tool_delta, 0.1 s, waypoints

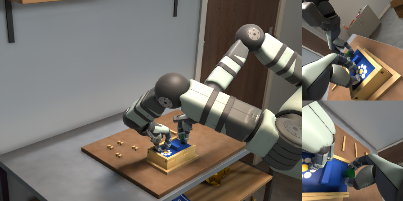R 148 685 1307, -1 100 -1, -24 0 97, 22, tips 11 22 104, 20 56 105, 5 57 105, -8 36 47. L 72 694 1242, 15 98 14, -69 21 -69, 14, tips 13 -26 104, 20 -53 105, 6 -52 105, -8 -34 55. Base. Camera 771, 2 38 92, 100 -4 0

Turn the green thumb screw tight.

R499501500500499486502t500499500i500501500m500501500r500499500 L500500502500500500503t500504500i500500500m500500500r500500500 B500500500
